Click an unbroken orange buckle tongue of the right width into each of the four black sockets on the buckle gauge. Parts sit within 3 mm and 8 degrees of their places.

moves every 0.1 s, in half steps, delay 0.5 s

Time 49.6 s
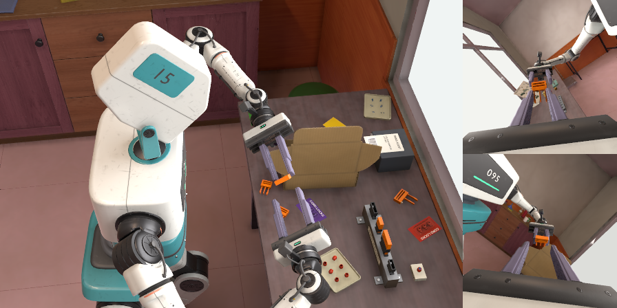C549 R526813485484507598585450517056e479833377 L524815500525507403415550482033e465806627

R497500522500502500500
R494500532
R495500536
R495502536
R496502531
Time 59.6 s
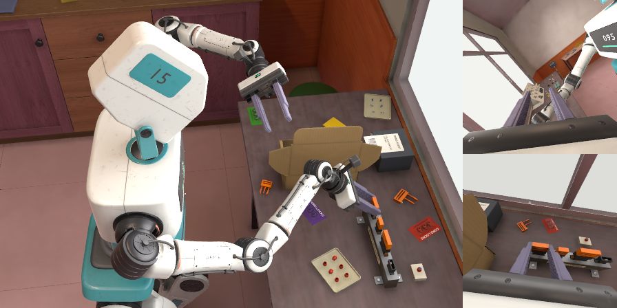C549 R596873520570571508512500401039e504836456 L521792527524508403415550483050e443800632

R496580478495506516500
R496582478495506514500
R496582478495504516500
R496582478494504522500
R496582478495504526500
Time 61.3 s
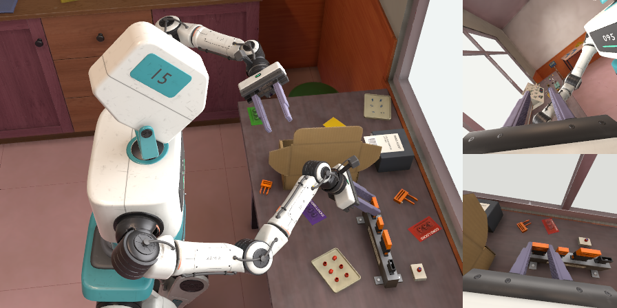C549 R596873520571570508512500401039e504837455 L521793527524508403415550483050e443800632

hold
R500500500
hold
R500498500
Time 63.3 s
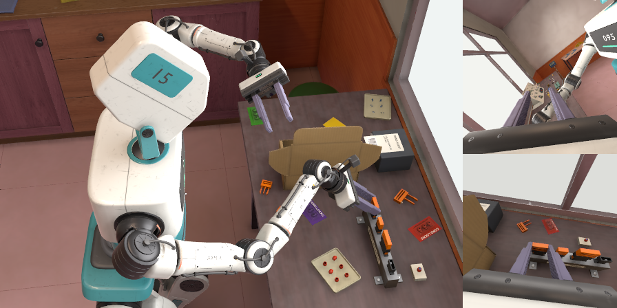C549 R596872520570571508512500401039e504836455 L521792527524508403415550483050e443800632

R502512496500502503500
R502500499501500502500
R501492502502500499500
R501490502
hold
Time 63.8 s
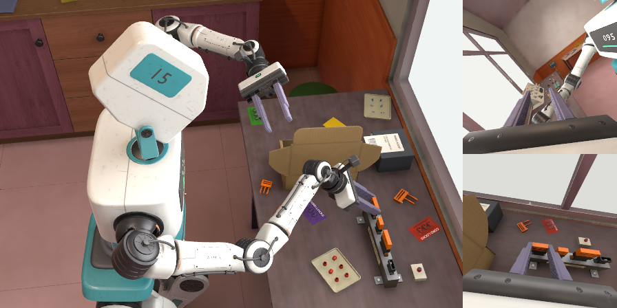C549 R596872520571570508512500401039e504836455 L521792527524508403415550483050e443800632

hold
R500498500500500500500
hold
hold
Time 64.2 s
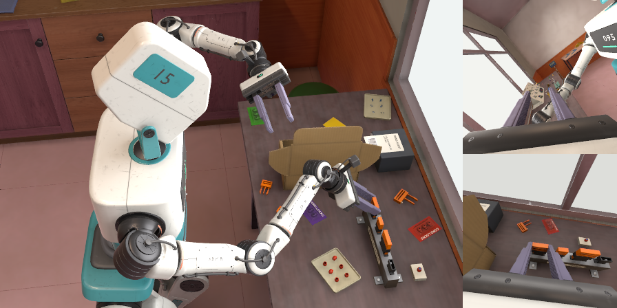C549 R596872520570571508512500401039e504836454 L522793527524508403415550483050e443800632

hold
R500500500
hold
hold
hold
R500500500500500500510
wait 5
R497498500
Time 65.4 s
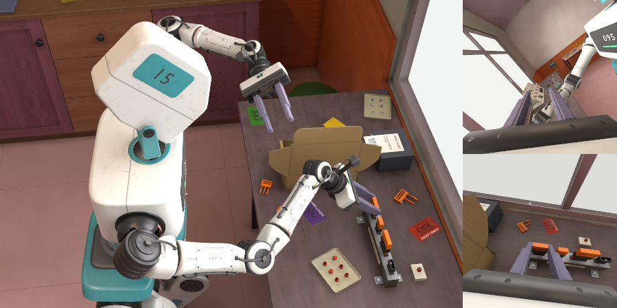C549 R596872520570571508512500401039e504836454 L522793527524508403415550483050e443800632

R492484499
R482468499500498500500
R459458496500488503500
R436456491499478506503
R412464489496464508500
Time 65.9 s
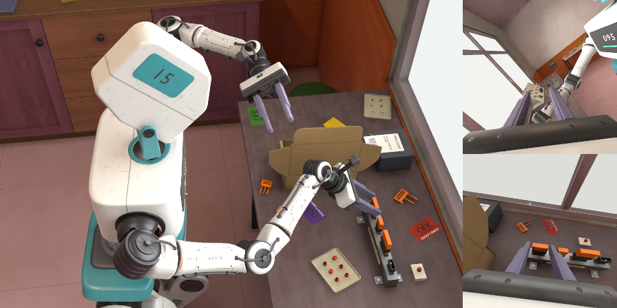C549 R596872520570570508512500401049e504836455 L522793527524508403415550483050e443800632

R394474489494456509500
R382488494496454508500
R377498500498456507500e481530444
R376508508498458507500e477532457
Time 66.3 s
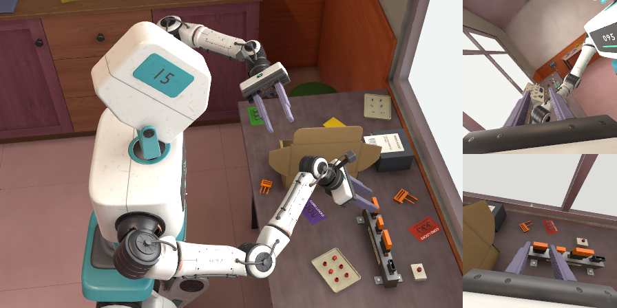C549 R591866520570571511516500401049e505837451 L522793527524508403415550483050e443800632

R378514517498460504500e476530465
R378522527500460503500e475528474
R380528538501460502500e474528482
R390536550503458500500e474528492
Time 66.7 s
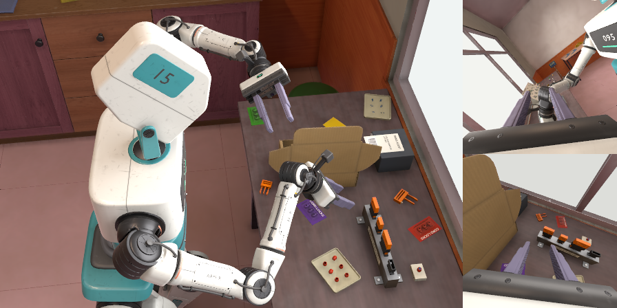C549 R565859518558575531548499412052e503844432 L522793527524508403415550483050e443800632

R401542565504456499500e478526501
R421548577506456498500e499502498
R438554584508458497500e524472495
R462560576508466497500e534460502
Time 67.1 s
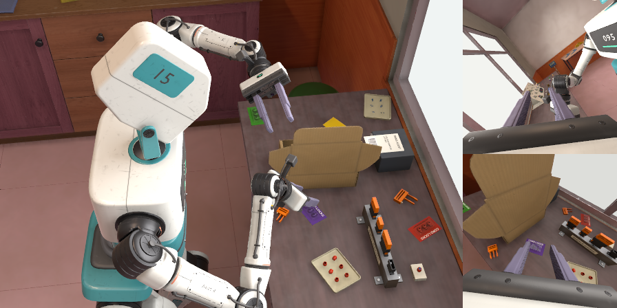C549 R539863522546576547572500431052e497850426 L522793527524508403415550483050e443800632

R483560563506478498500e532462513
R496546541503490500500e525468514
R502530519501496502500e519476508
R505514506e510488503
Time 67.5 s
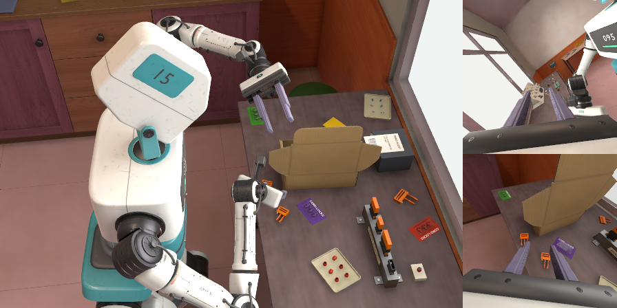C549 R520871535531574560589500454052e495853426 L522793527524508403415550483050e443800632

Re503496500
R500500500
hold
R500504500
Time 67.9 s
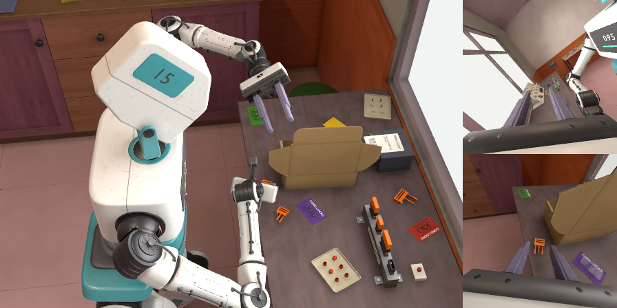C549 R515883548521571567596500470052e502845429 L522793527524508403415550483050e443800632

R502512503
R503522508
R504526509
R503526508
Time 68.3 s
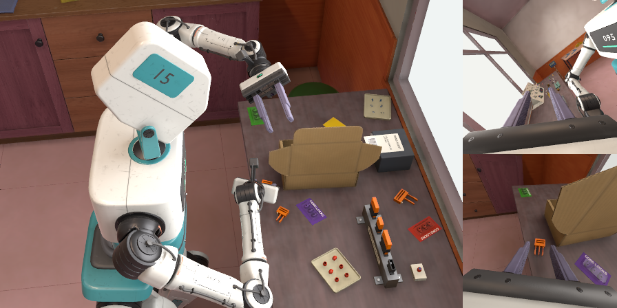C549 R515885549520571568596500471052e503844429 L522793527524508403415550483050e443800632

R501522504
R500514503
hold
hold
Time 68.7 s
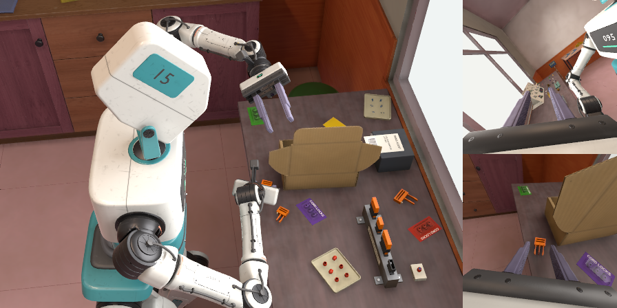C549 R516888550520571568596500471052e502845429 L522793527524508403415550483050e443800632

R501500502499500498470
hold
R502500499500500500500
hold
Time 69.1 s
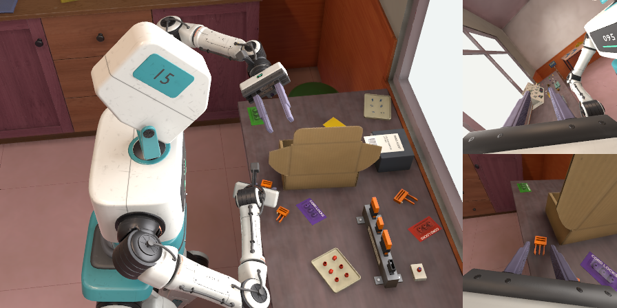C549 R516892551520571568596500471052e501846431 L522793527524508403415550483050e443800632

hold
hold
hold
hold
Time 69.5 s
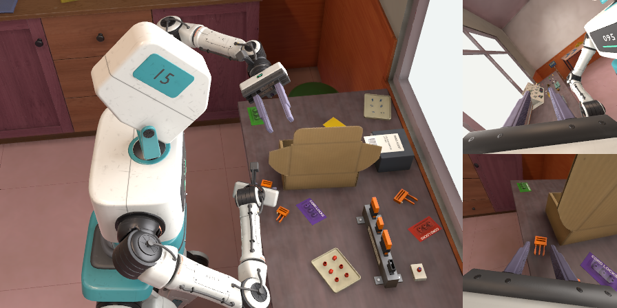C549 R516892551521571567596500471052e501846431 L522793527524508403415550483050e443800632

R500500500500500500494
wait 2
R500486497
R503472490498502501500
R505464474493516508500
R507462457488534517500
R511466449483548520500
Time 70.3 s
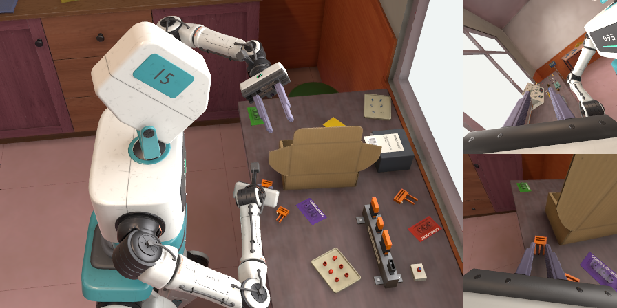C549 R516892551521571567596500471026e501846431 L522793527524508403415550483050e443800632

R512474443480558523500
R515480436480566520500e500498537
R514484432481568514500e499502538
R516490428481568512500
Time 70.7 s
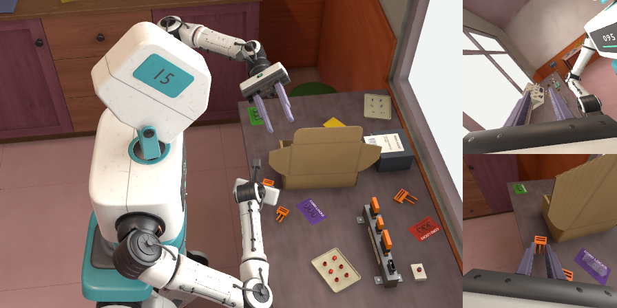C549 R517885546524575561591504459026e503843430 L522793527524508403415550483050e443800632

R518494424483568508500
R517498422485570504500e504490522
R517500422486570501500e515472516
R518504424486570495500e524458512
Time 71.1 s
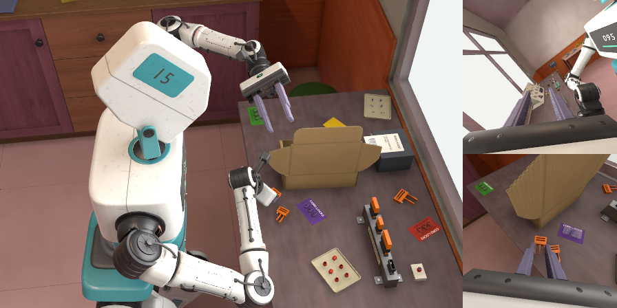C549 R520880534534586539566508425026e504842434 L522793527524508403415550483050e443800632

R516510425487568490500e523458510
R516512428489568486500e525444514
R514516432490568483500e527428520
R513520438489566478500e520432530
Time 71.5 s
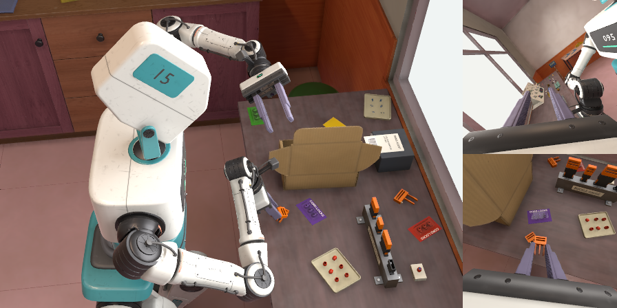C549 R523879517542590509519501402026e504842440 L522793527524508403415550483050e443800632

R512524446491564474500e510450540
R511528454492556473500e501472542
R507532462494546475500e495492534
R505530476496528485500e495498524
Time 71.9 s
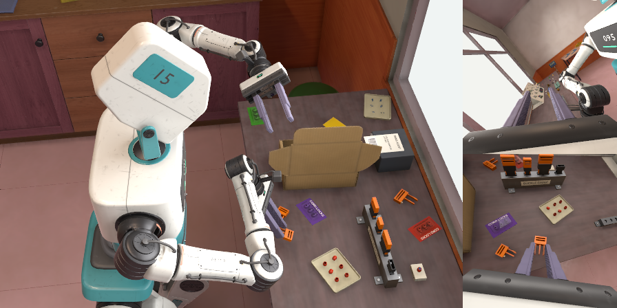C549 R527881501547585477467493406026e509831442 L522793527524508403415550483050e443800632

R502526489498510494500e497500510
R501516494e501494504
R500510500502500499525e501492504
Re501494502
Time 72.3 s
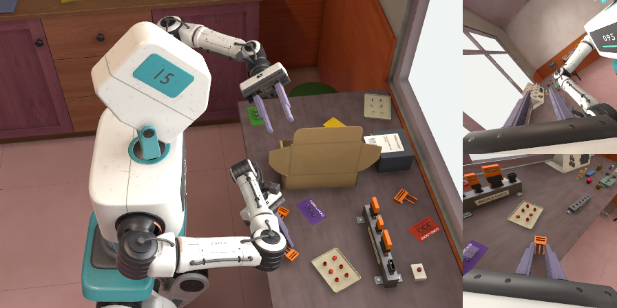C549 R530887489546573450428497430026e512820450 L522793527524508403415550483050e443800632

R498500501501500502500
hold
R500500500
hold
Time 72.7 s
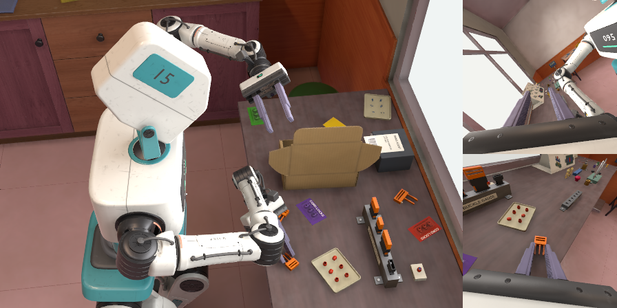C549 R530892487545570445423500437026e511820454 L522793527524508403415550483050e443800632

hold
hold
hold
hold
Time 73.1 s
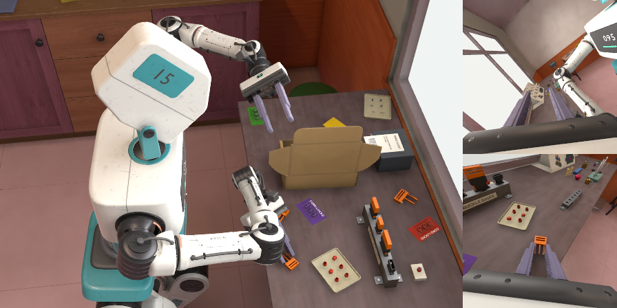C549 R530892487545571445422500437026e511819454 L522793527524508403415550483050e443800632

R498492504502500503500e503488498
R495484506508500507500e508472491
R496484505520500517500e517454462
R498486501533500528500e521446429
R499484498543500537500e518456394
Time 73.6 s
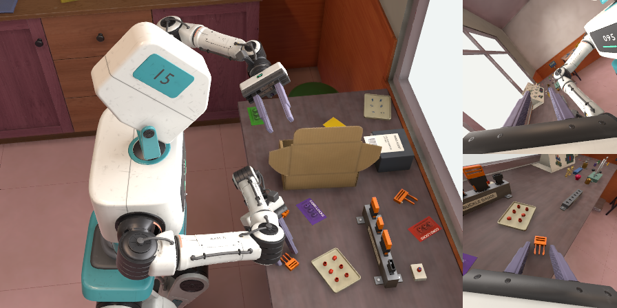C549 R530892487545571445422500437051e511819454 L522793527524508403415550483050e443800632

R500482497550500543500e507480377
R505482496553500543500e493506368
R507482492553500543500e480526377
R509486488551500544500e471534392
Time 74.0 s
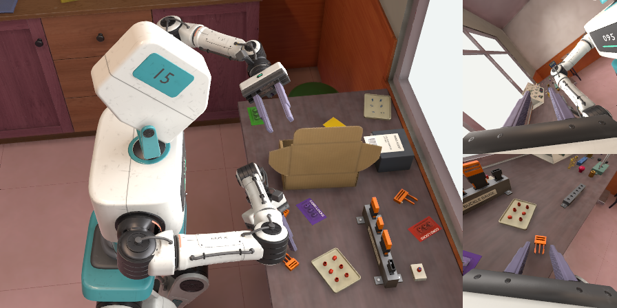C549 R529889488535583457423500437051e515810446 L522793527524508403415550483050e443800632

R512488486551500541500
R514490485551500541500
R514494485551500541500
R512500489548500537500
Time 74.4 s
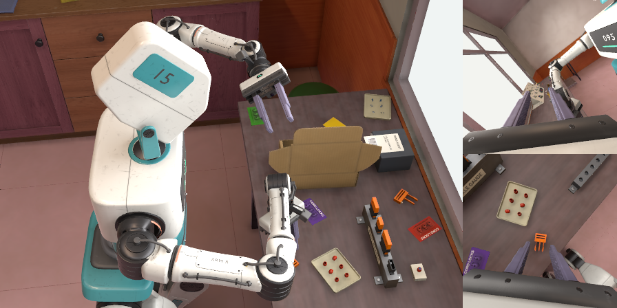C549 R530885487504600493423499436051e514810418 L522793527524508403415550483050e443800632

R507506492540498530500
R502510496526498521500
R499514498514500512500
hold
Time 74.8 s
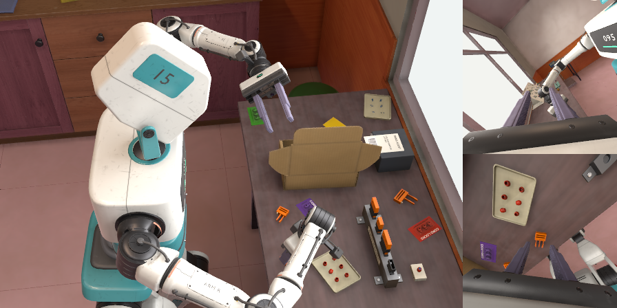C549 R533882484476593527423499436051e508816404 L522793527524508403415550483050e443800632

hold
hold
R500502500
hold
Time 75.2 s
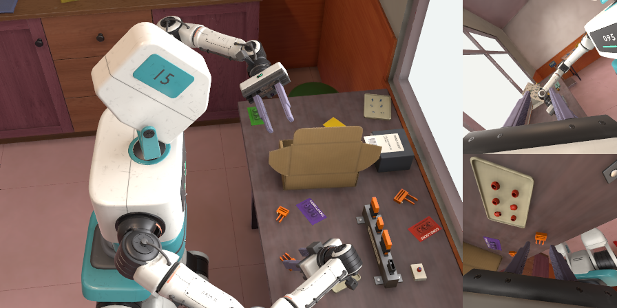C549 R534884482458576550423500436051e504826402 L522793527524508403415550483050e443800632

hold
R498510504
R495522506
R495530506
R495530506
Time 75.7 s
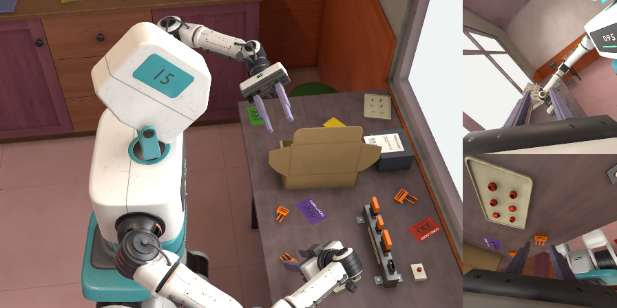C549 R534885482458576550423500436051e504826402 L522793527524508403415550483050e443800632

R496522505
R498514501
R500506500
hold
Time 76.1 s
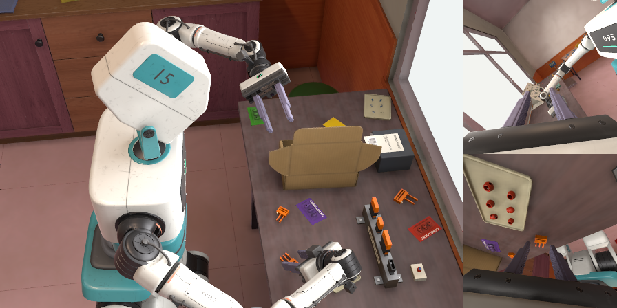C549 R533888483458576550423500436051e504828402 L522793527524508403415550483050e443800632

R500500500500500500470
hold
hold
hold
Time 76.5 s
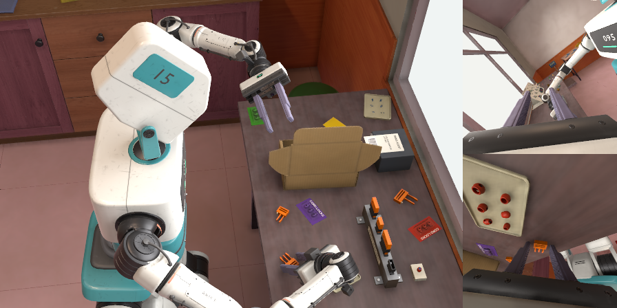C549 R532892484458576550423500436051e503830403 L522793527524508403415550483050e443800632

hold
hold
hold
hold
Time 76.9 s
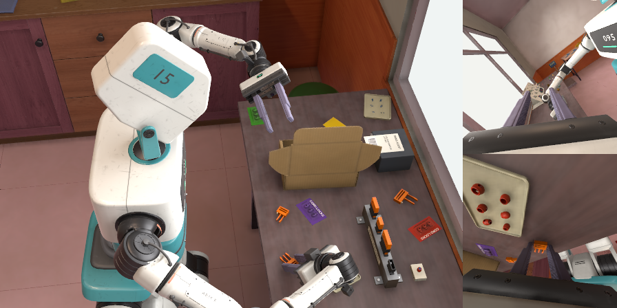C549 R532892484458576550423500436032e503830403 L522793527524508403415550483050e443800632

R500484500
R503466500e505478494
R510438500501498492500
R519416496501494482500
R537412492501488462500
R556418491501484444500
R573428487497482437500
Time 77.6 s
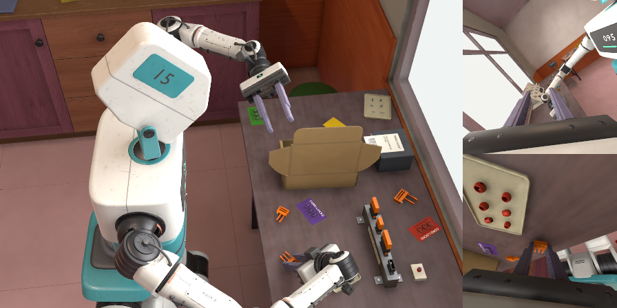C549 R533889484458576550423500436032e504828403 L522793527524508403415550483050e443800632

R588438484493480438500e504452489
R601448484490478440500e508456501
R610456483485480441500e510462507
R614468479481480442500
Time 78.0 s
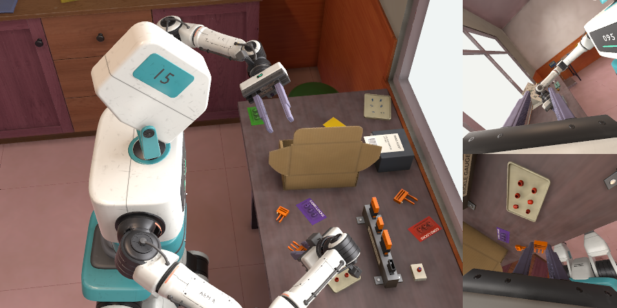C549 R541870483477585548432521430032e504818397 L522793527524508403415550483050e443800632

R614476479478480441500
R611488481474480442500
R607498482468480441500
R594510485464480442500
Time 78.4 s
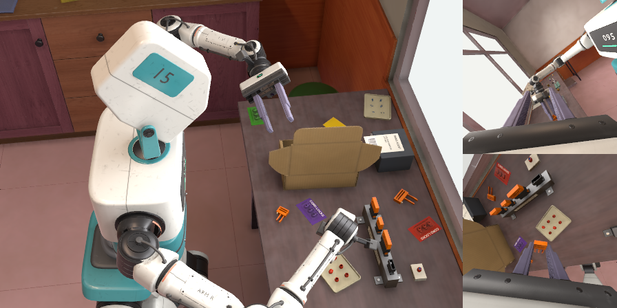C549 R559859480507591542456540420032e505811396 L522793527524508403415550483050e443800632

R578520487461482445500
R553530490460486450500
R534536495464490459500
R517538500478494474500
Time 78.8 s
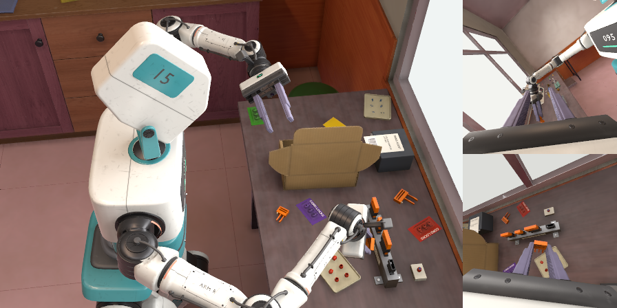C549 R584855475541587529488537408032e507806399 L522793527524508403415550483050e443800632

R506534501490498490500
R500520500
R500508500500500500500
R500500500
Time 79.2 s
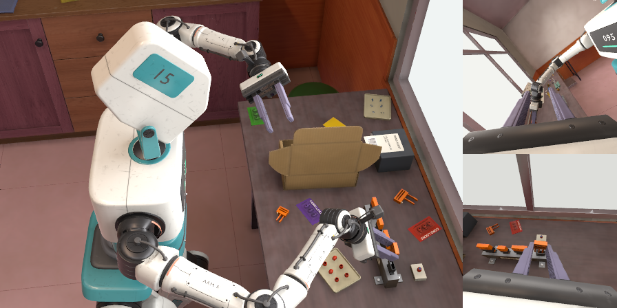C549 R599859473570571513509508401032e509808403 L522793527524508403415550483050e443800632

hold
R499500498
R499504498
R497512500
